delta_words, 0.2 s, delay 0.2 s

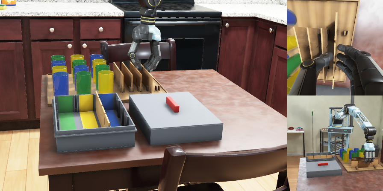R 12 406 1527, -6 100 -1, 97 7 24, 9, tips 0 -18 176, 30 15 178, 0 15 178, -30 15 178. Camera 1247, 1 33 94, 100 -3 0

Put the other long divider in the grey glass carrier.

R right 0 close 9t500506500i500494500m500494500r500494500
